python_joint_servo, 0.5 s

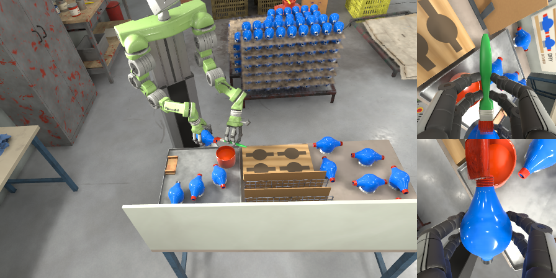R joints -19 -35 80 66 144 132 -147, 416 -31 158, 3 22 -97, 51 -84 -18, 69, tips 19 -43 146, 18 42 146, -18 42 146, -18 -43 146. L joints -3 -26 85 48 53 -95 150, 576 69 205, 41 -43 -81, 32 -76 56, 12, tips 18 12 146, 18 -16 146, -18 -11 145, -18 11 145. Torso joints 717. Base. Camera 1538 -411 1396, -65 23 -73, 45 88 -12
right.servo_j([-0.326, -0.615, 1.392, 1.152, 2.509, 2.301, -2.561])
right.gripper.move(0.069)
right.move_thumb(0.019, -0.043, 0.146)
right.move_index(0.018, 0.042, 0.146)
right.move_middle(-0.018, 0.042, 0.146)
right.move_ring(-0.018, -0.043, 0.146)
left.servo_j([-0.055, -0.448, 1.482, 0.829, 0.925, -1.665, 2.610])
left.gripper.move(0.012)
left.move_thumb(0.018, 0.012, 0.146)
left.move_index(0.018, -0.016, 0.146)
left.move_middle(-0.018, -0.011, 0.145)
left.move_ring(-0.018, 0.011, 0.145)
torso.move(0.717)
base.move(0.000, 0.000, 0.000)

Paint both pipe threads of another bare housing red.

right.servo_j([-0.325, -0.619, 1.397, 1.156, 2.508, 2.304, -2.563])
right.gripper.move(0.054)
right.move_thumb(0.018, -0.009, 0.138)
right.move_index(0.022, -0.012, 0.125)
right.move_middle(-0.014, -0.011, 0.125)
right.move_ring(-0.014, 0.011, 0.125)
left.servo_j([-0.009, -0.513, 1.463, 0.868, 0.935, -1.635, 2.536])
left.gripper.move(0.000)
left.move_thumb(0.018, -0.020, 0.127)
left.move_index(0.017, 0.030, 0.114)
left.move_middle(-0.019, 0.033, 0.111)
left.move_ring(-0.018, -0.031, 0.114)
